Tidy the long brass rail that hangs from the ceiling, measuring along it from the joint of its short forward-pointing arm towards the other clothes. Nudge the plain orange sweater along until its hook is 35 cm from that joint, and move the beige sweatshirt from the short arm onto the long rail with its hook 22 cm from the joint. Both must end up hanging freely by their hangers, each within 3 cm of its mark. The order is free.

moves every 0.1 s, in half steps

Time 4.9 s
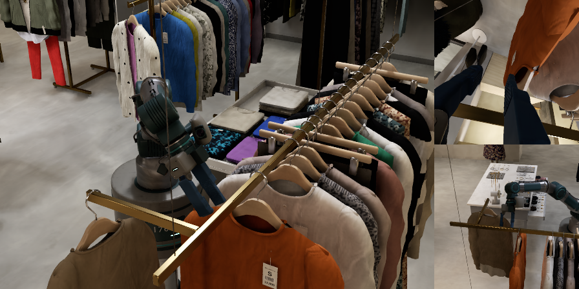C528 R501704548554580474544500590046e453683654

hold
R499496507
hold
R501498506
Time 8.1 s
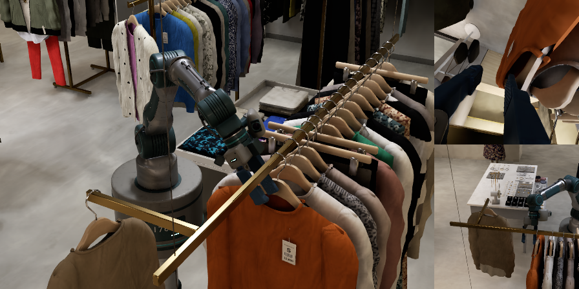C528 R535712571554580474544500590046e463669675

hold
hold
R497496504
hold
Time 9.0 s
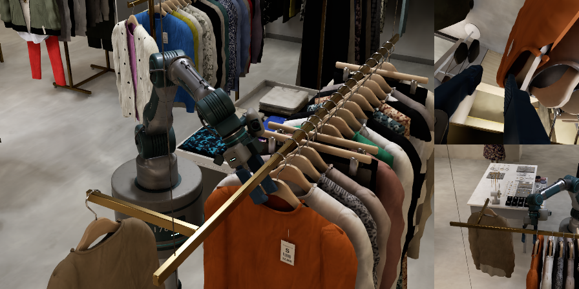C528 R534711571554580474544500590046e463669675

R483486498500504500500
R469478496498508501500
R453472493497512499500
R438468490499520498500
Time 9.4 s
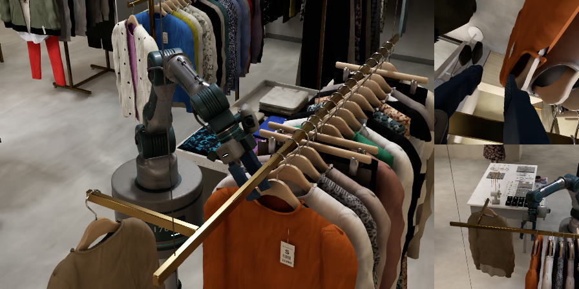C528 R528708569553580470549500587046e461667677

R428468488498526496500
R422474489498530496500
R419476489495534496500
R419478489495536496500
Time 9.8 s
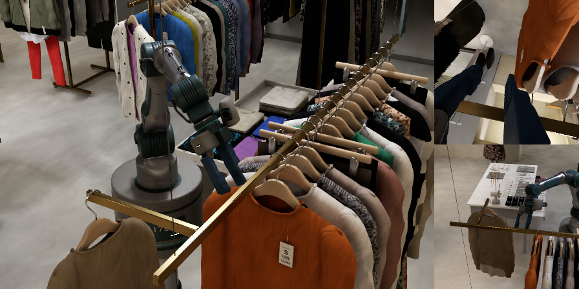C528 R512702566547577458567500574046e455663684

R419480489494536497500
R419482489494536497500
R419482489494536497500
R422484489494536497500
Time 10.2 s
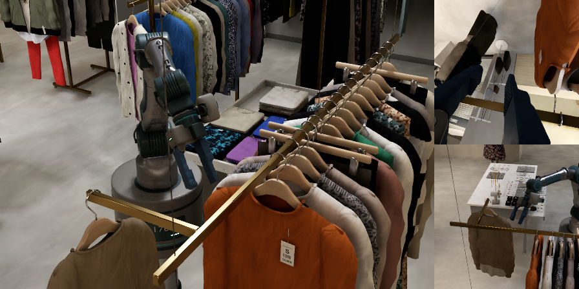C528 R495699563537574444584499554046e450659692

R428488488492536498500
R434492487492536498500
R442494488490536498500
R448500487488536499500
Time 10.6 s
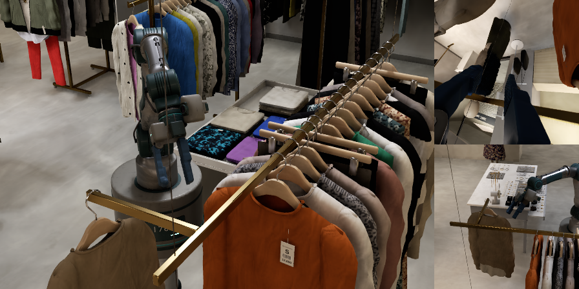C528 R480697560522569432595499530046e448657697

R453502489488536499500
R453502489488536499500
R453502489488536499500
R452502487489536501500
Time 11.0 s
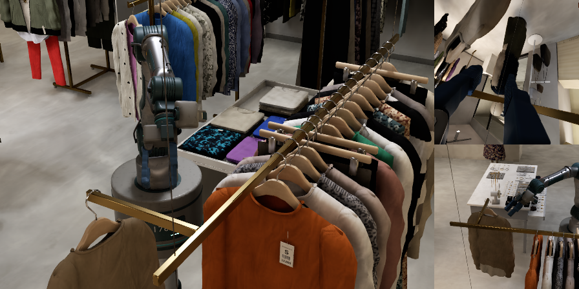C528 R470698556503563423600499504046e448657699

R450502488489536501500
R450502488488536502500
R451502490488536504500
R451502490490536503500
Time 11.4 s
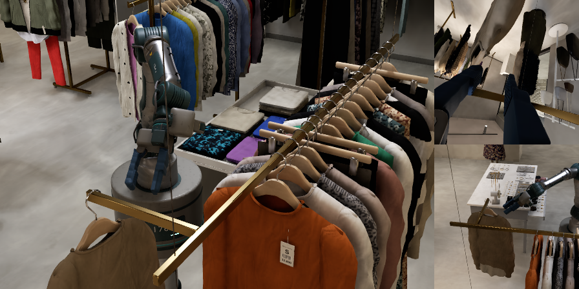C528 R459699553481557420597500477046e449657697

R453502489490536503500
R454506486490536503500
R458506486491536505500
R465508485495532503500
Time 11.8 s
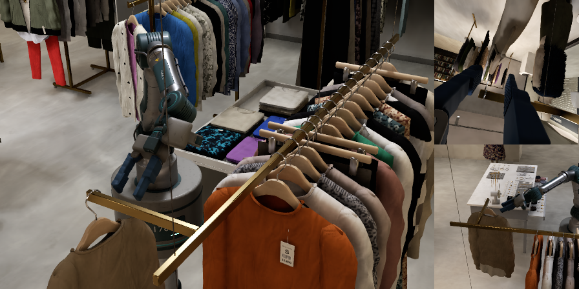C528 R449701550459551424588500453046e452660690

R475510486496528502500
R482508492498520501500
R489504497499512503500
R494500501
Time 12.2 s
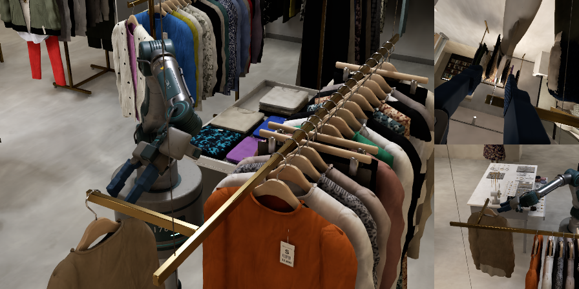C528 R445703547448550431580500440046e454663683

R499498503500502500500
R499498503
hold
hold
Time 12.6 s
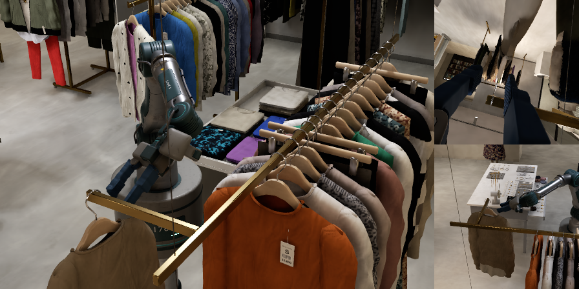C528 R445703547447550431579500439046e454663683

hold
hold
R501498502
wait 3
R494502497
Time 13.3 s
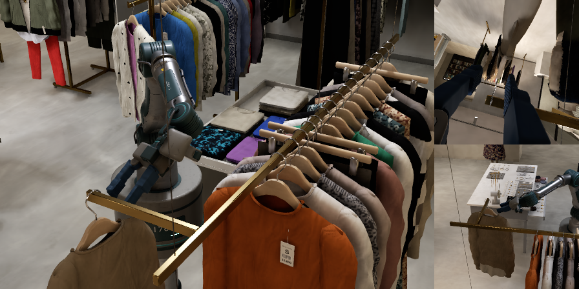C528 R445703547447550431579500439046e454663683

R487508489500500500497
R477518478
R473522471500500500493
R472522472
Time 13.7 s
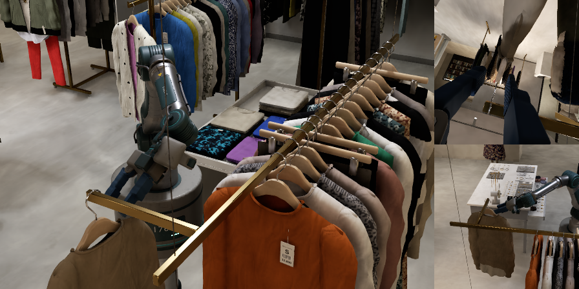C528 R441707542447550432579500439039e454665678

R474518477498500501495
R477514483
R478514484
R482512487
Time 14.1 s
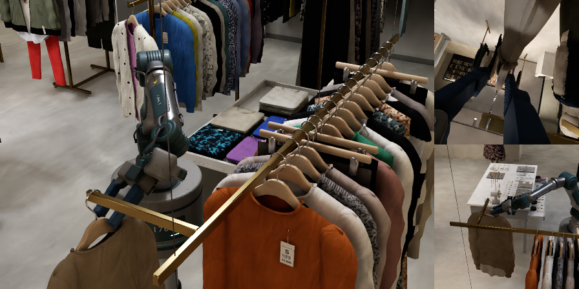C528 R435711537447550431579500439034e452668674

R489508492500500500466
R493502499
R495500503
R497500504
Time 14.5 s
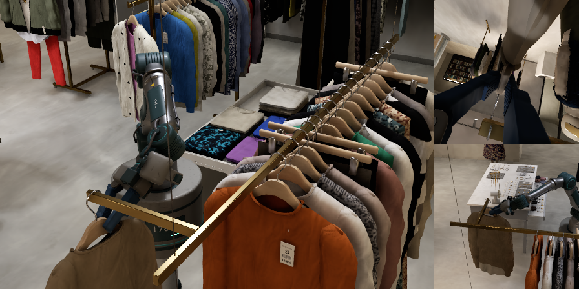C528 R433712535447550431579500439013e452668673

R498500505
hold
hold
R499496503
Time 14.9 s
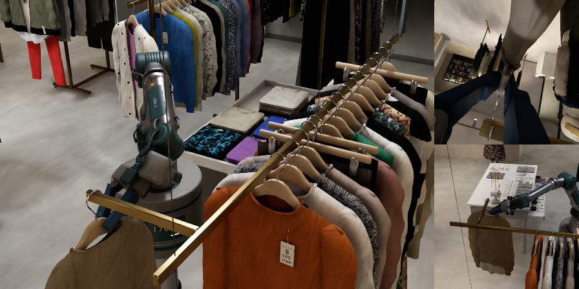C528 R433712536447550431579500439012e452668673

R497490504500500500500
R490486510
R479482516
R468480524
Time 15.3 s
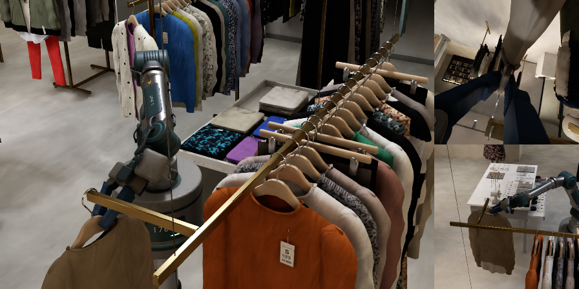C528 R430711537447550431579500439012e451667675

R461486530
R466490530
R476492519
R491492509
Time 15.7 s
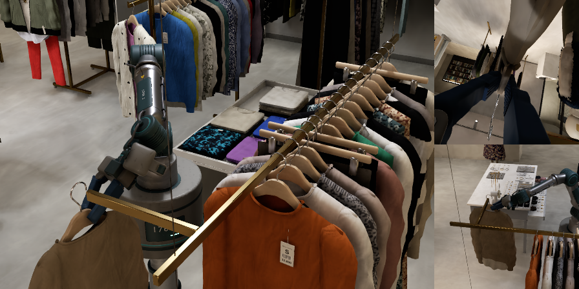C528 R423710541448551432579500439012e448664679

hold
R503494505
hold
hold
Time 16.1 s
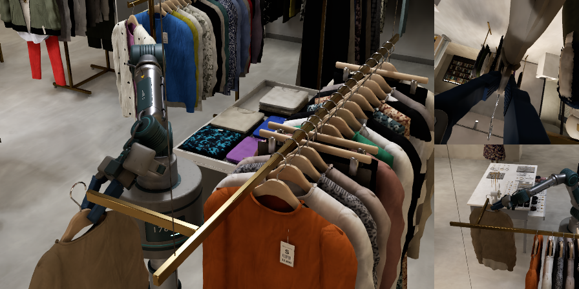C528 R424710541447551432579500439012e448664680

hold
hold
R503494505
hold
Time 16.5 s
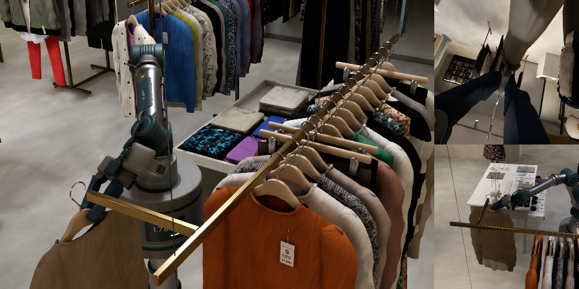C528 R424710541447551432579500439012e448664680

hold
hold
hold
R505494509500496500500
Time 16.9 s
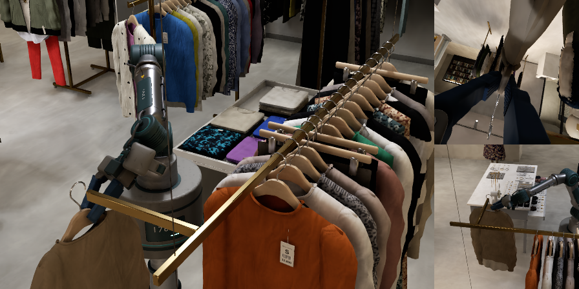C528 R424710542448551432579500439011e448664680

R507492512496492502500
R510490522496486502500
R516492530504482500500
R520488537504476500500
